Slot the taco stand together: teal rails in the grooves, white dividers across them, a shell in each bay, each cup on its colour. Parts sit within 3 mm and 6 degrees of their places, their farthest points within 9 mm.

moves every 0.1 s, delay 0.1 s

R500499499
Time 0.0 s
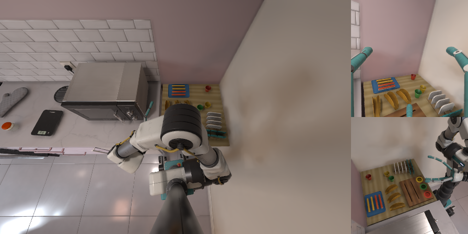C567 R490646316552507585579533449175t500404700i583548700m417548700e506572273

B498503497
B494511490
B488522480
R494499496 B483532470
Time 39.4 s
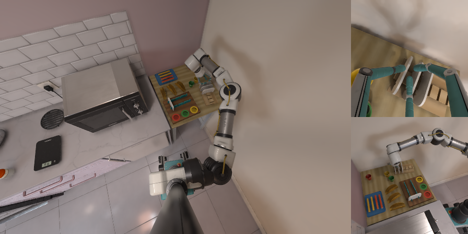C567 R570708423557581516526500404021t500484699i514508699m485509700e573630336

R500516498
R500515498
R499513498
R499510498
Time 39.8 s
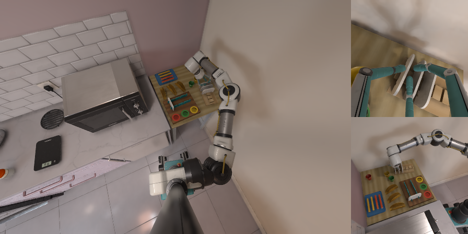C567 R571713423557581516526500404021t500484699i514508699m485509700e573633336

R499506499
hold
hold
hold
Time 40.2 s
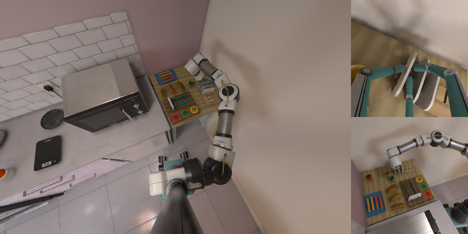C567 R571717423557581516526500404021t500484699i514508699m485509700e573634337

hold
R499499498t500503500i498499500m503498500
R499500498t500505500i496498500m504497500
Rt500505500i496498500m504497500
Rt500505500i496498500m505498500
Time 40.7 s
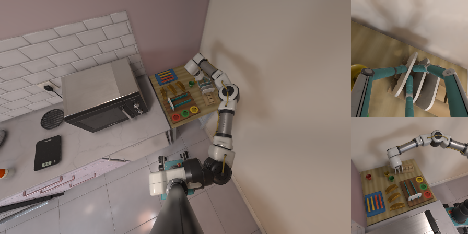C567 R570717423557581516526500404013t500488699i512507699m488506700e573634337

R500499499t500505500i496497500m505498500
Rt500499500i496497500m501500500
Ri496497500m499500500
R499498498i495496500
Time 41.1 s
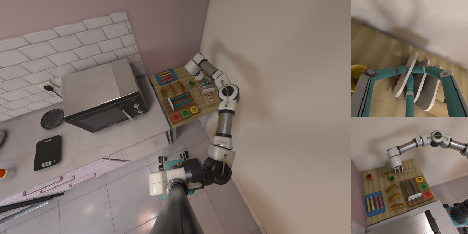C567 R571717423557581516526500404008t500488700i507505700m492506700e573634337

R499492498i495496500
R499484498t500511496i490493495m512492495
R498473497500496500500t500521492i481488489m523486489
R496466495500492500500t500527488i474483483m530482483
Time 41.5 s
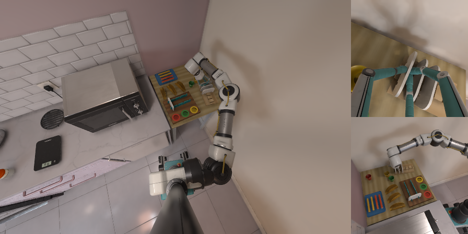C567 R571714423557581516527500404002t500489699i503503699m494504699e573633336

R491464491500486500500t500525489m528483484
R486467486500482500500t500524490i473482484
R479473481499479500500t500523491
R475479478499478500500
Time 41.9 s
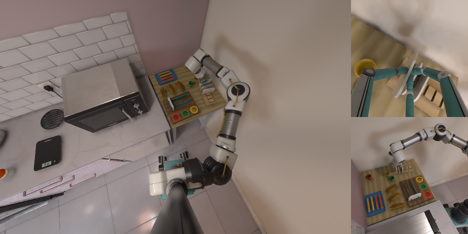C567 R567703421553581526544500410000t500491698i502504699m495504698e580625332

R472485476499478499500
R471489476499479500500
R470493475499479500500
R471495475499478500500e517492488
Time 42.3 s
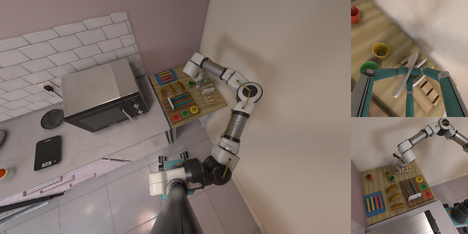C567 R557698414545581539566499425000t500491698i502504699m495504698e588619327

R470497475499478500500e515493489
R470499475499478500500
R470499475499479500500
R471499476499479500500
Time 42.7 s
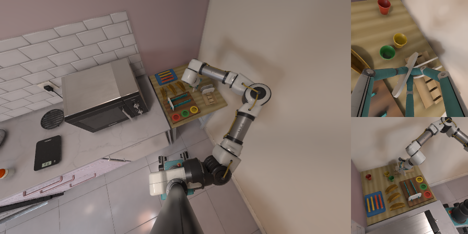C567 R545697406533581549585498447000t500491698i502504699m495504698e593616323

R471499476499478500500
R471499476499478500500
R471500476499478500500
R471499476500478500500e511501493
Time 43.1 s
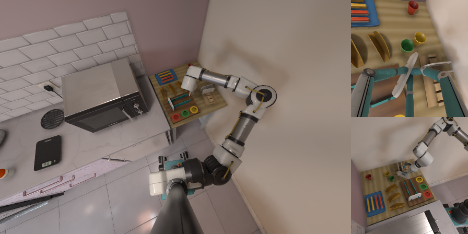C567 R534697398519581555596497471000t500491698i502504699m495504698e597615320

R471500476499478500500e511501493
R471499476499478500500e510502494
R471499477499478500500e510504495
R471499477499478500500e510506496
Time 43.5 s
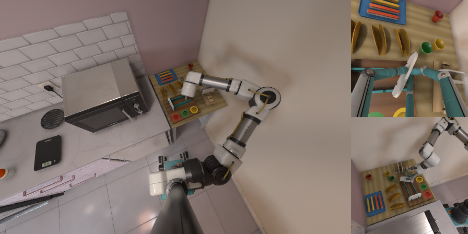C567 R523698390503582558600497499000t500491698i502504699m495504698e601615318

R471499477499478500500e509505496
R471500478499478500500
R471502478500479500500
R473505479500480501500
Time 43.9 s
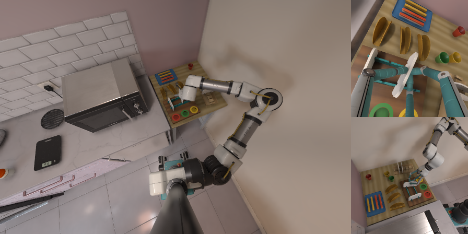C567 R512698382488582556597497526000t500491698i502504699m495504698e603616317

R480509484500485501500
R488511491499491500500
R494509495499496500500
R497504498
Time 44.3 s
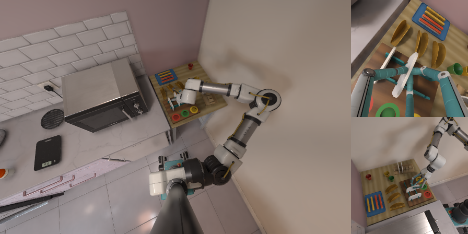C567 R505702377478582552591497542000t500491698i502504699m495504698e603619318

R499500498500499500500
hold
hold
R498501501
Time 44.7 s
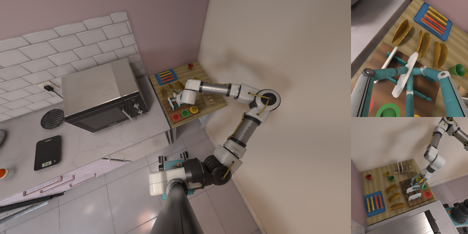C567 R504702377478582552590497543000t500491698i502504699m495504698e604619318

R497503502500500499500
R497504502
R497505500
R499505499
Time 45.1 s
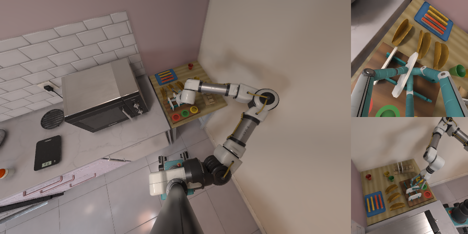C567 R504704378478583552590497543000t500491698i502504699m495504698e603620319

R499505499
R499505499
R499506499e501501500
R499507498
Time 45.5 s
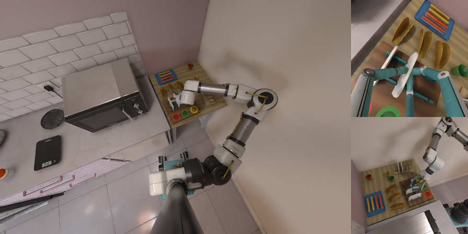C567 R504706378478583552590497543000t500491698i502504699m495504698e602621320

R499507498
R499509499
R499510500
R499510499
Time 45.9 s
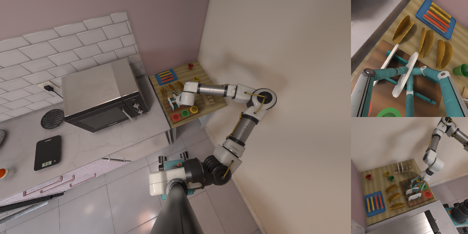C567 R504709378478583552590497543000t500491698i502504699m495504698e602621320

R499511499
R499513500
R499510500
hold
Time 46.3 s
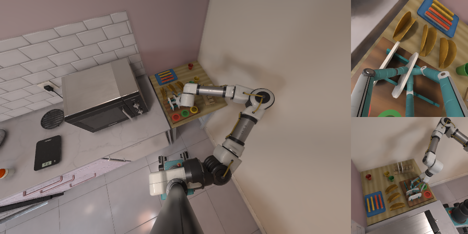C567 R504712378478583552590497543000t500491698i502504699m495504698e601623322

R499505499m527483485
hold
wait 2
R499501499t500512496i486491493m514491494
R499498499t500499500i500500501m500500501
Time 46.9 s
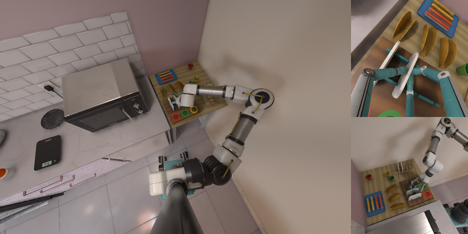C567 R504713378478582552590497543000t500491698i503504699m496504698e601623322

Ri501500500m499500500
R499497499t500499500i501500500m499500500
R499491499t500499500i501500499m499500499
R499484499500501500500t500498499i502501499m499501499
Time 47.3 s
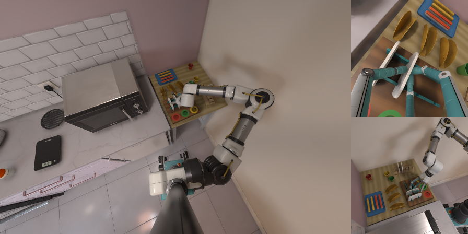C567 R504713378478583552590497543005t500488699i505505700m493505699e601623322

R503476501500505500500t500494500i509504499m495502500
R507473503500509500500t500494501i510504500m494503501e502487493
R514476507500515500500t500497501i507502501m494502501
R521483511501519500500t500501501
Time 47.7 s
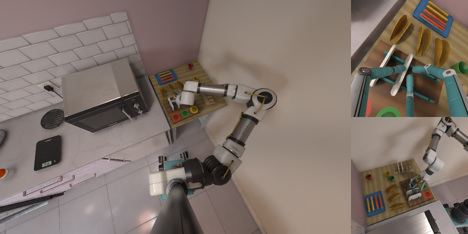C567 R505706379481583553592497538018t500483699i512509699m489507699e602620320

R525491514501521500500
R527495515501522500500
R527498515501522500500
R527499515501522500500
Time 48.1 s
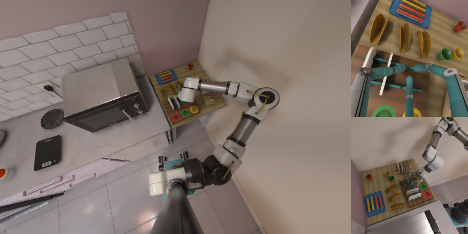C567 R515702384494582556599497515021t500484700i515509700m486508699e601617319

R527500516501522500500e494498503
R527500516501522499500
R527499516501522500500
R527500515501522500500
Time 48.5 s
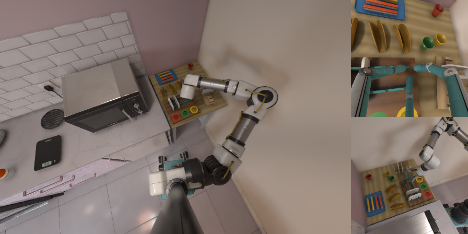C567 R526702390509582557599498487021t500484700i515509700m486508699e599616320

R528500516501522500500
R527499516501522500500
R527499516501522500500
R527499516501522500500e490503507
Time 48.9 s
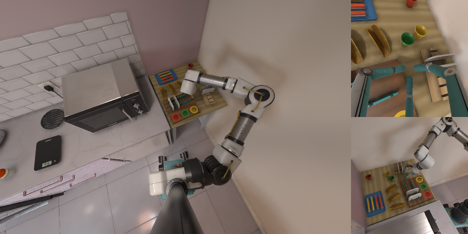C567 R537702396524582553592498460021t500484700i515509700m486508699e597617322

R527500517501522499500e489502507
R527499517501522500500
R527499517501522500500
R528499517501522500500
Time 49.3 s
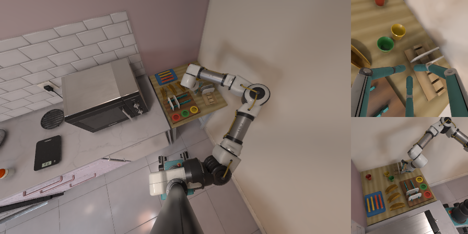C567 R548703402538581544577499437021t500484700i515509700m486508699e593617324

R528499517501522500500
R528500518501522500500
R528499518501522500500
R529501517501522500500
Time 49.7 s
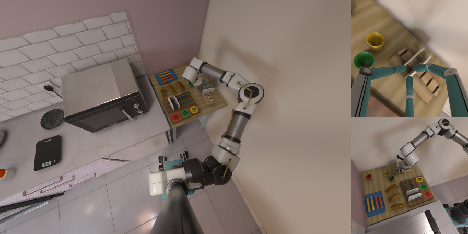C567 R559703408548581533557499418021t500484700i515509700m486508699e589620327

R527503517501521500500
R526506515501519499500
R518510511501514499500
R509513505
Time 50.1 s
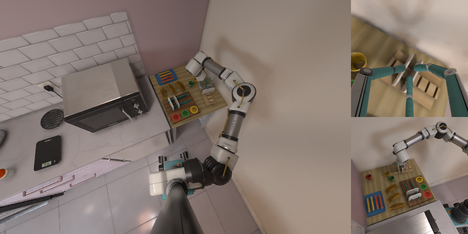C567 R570704413555581519533500406021t500484700i515509700m486508699e584624331

R502509501500503500500
hold
hold
hold
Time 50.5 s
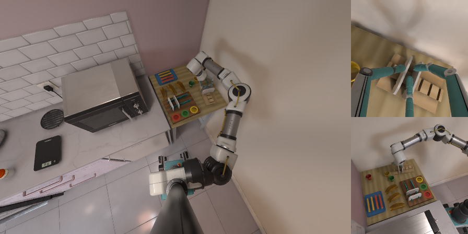C567 R573708415557581515526500403021t500484700i515509700m486508699e582627332

hold
R500505498501499500500
R501512497501498500500
R501516497
R500516498
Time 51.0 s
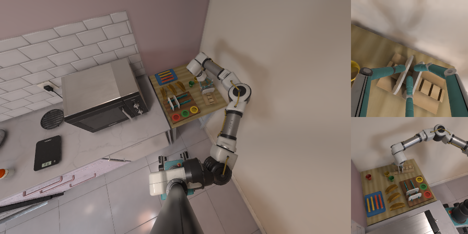C567 R573710415556581516527500404021t500484700i515509700m486508699e583628332

R499513499
R499510499
R499505499
hold
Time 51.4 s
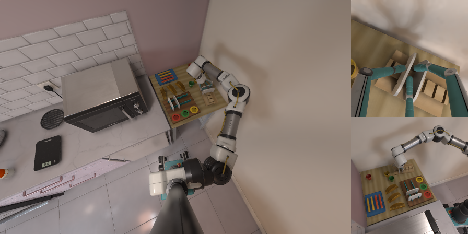C567 R573716414556581517528500404021t500484700i515509700m486508699e583631333

hold
hold
R499500498t500503500i497498500m502499500
R499501499t500505500i496497500m503498500
Rt500505500i495497500m503498500
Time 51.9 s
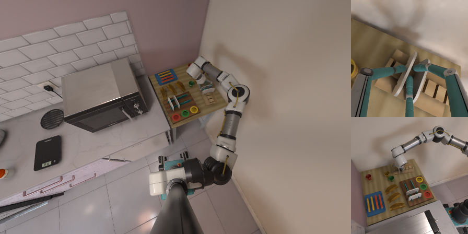C567 R573717414556581517528501404017t500486700i513508700m487508699e583631333

Rt500505500i495497500m503498500
Rt500505500i495497500m503498501
Rt500500499i495497500m503498501
Rt500500499i495496499m500499500
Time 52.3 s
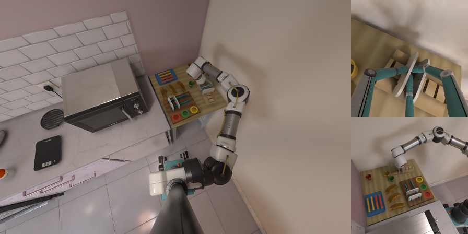C567 R573717415556581517528501404008t500490700i508506700m490506700e583631333

R499498498i495496499m499500499
R499491498t500512497i490493495m512493495
R499483498500499500500t500521492i480487489m524486489e501492497
R496474496500495500500t500527488i473481483m529482484e504486495
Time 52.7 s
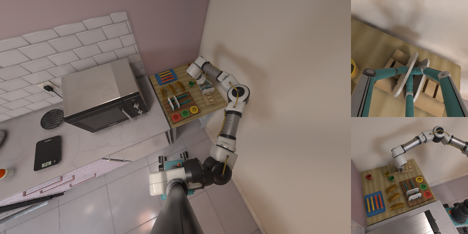C567 R573716414556581517528500404003t500490699i503504699m494504699e583631333

R492470493500490500500i474481484m528483485e509481491
R486472488499484500500t500525489e516483488
R480478484499480499500t500524490i473482484e519485486
R476485482499478499500e518488487
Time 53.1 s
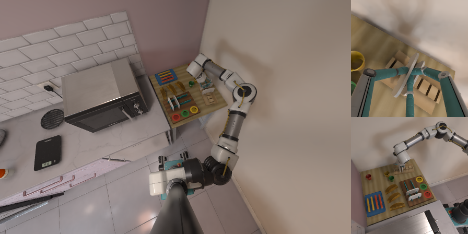C567 R569707413553581524541500409001t500492699i502505699m495504698e586624330

R474488482499477500500e517488487
R474491481499477500500e517492488
R474492481499477500500
R473493481499477500500
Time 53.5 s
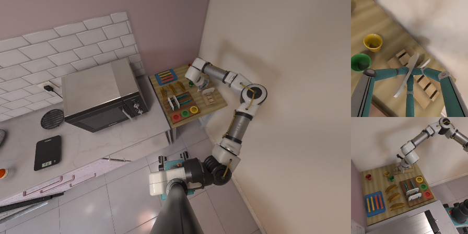C567 R560703407545581538566499425001t500492699i502505699m495504698e592619325

R473493481499477500500
R474493481500477500500
R474494481499477500500
R474494482499477500500
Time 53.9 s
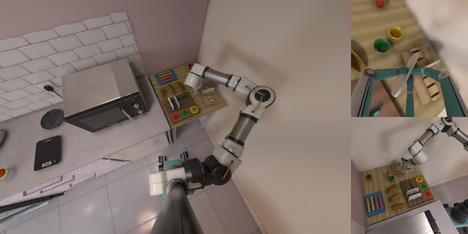C567 R550701402532581549585498447001t500492699i502505699m495504698e598618321

R474493482499477500500
R475493482499477500500e515500489
R475493482499477500500e515500489
R474493483499477500500e515500489
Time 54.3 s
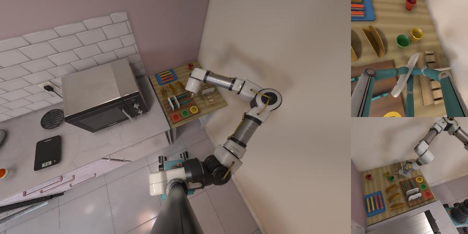C567 R540699396517582555596498473001t500492699i502505699m495504698e603617317

R474494483500477500500
R474494482499477500500
R475494482499477501500
R474495483499477501500
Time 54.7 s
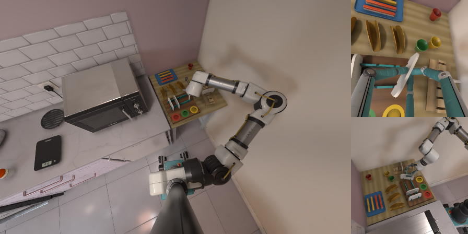C567 R530697390501582557600497502001t500492699i502505699m495504698e607617314

R475497484500477500500
R475502484500477500500
R477507485499478500500
R484513489499483500500e508511498
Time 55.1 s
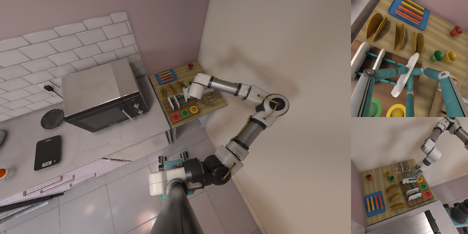C567 R520697385485582555595497530001t500492699i502505699m495504698e611620312

R490514494500489500500
R495511497500494500500
hold
hold
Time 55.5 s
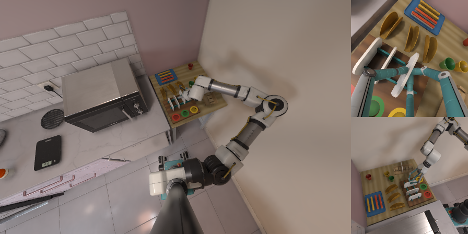C567 R516702383478583551590497543001t500492699i502505699m495504698e612623313

hold
R498501499501498500500
R497503500503496499500
R498505499
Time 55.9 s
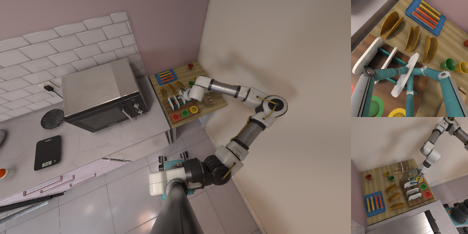C567 R516703383477583552590497544001t500492699i502505699m495504698e612623313

R498504499
R499505499
R499505499
R499506499
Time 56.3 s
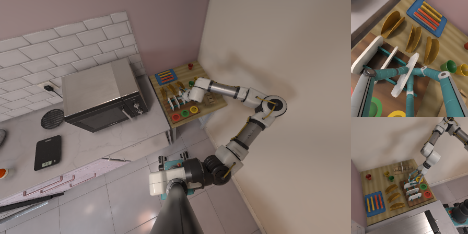C567 R515705383476582553589496546001t500492699i502505699m495504698e613624313

R499506498
R499507498
R499507499
R499508499
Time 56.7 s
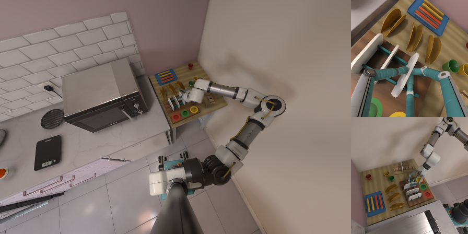C567 R515707383476582553589496546001t500492699i502505699m495504698e612625314

R499509499
R499510499
R499510499
R500512498
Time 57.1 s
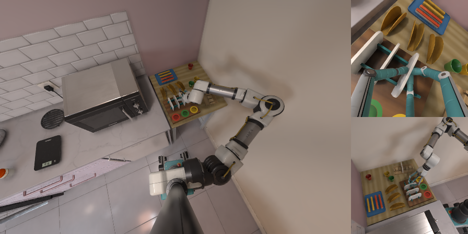C567 R515711383476582553589496546001t500492698i502505699m495504698e612627314

R499509499
R499506499
hold
hold
